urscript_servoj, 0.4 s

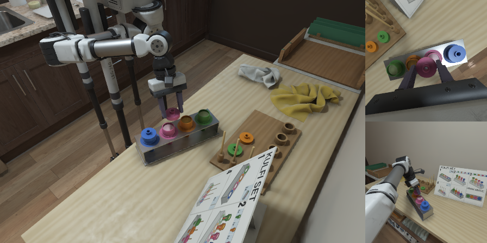R joints 104 95 -73 136 -89 89 58, 564 -215 1015, 27 -13 -95, -42 -91 0, 50. Torso joints 647. Base. Camera 970 -626 1553, -46 53 -71, 76 65 -2
servoj([1.8075, 1.6588, -1.2790, 2.3656, -1.5609, 1.5486, 1.0078])
rq_move(140)
set_torso([0.647])
set_base([0.000, 0.000, 0.0000])

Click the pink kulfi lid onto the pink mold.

servoj([1.8771, 1.6323, -1.2991, 2.3814, -1.5811, 1.5408, 0.9326])
rq_move(163)
set_base([0.000, 0.000, 0.0002])
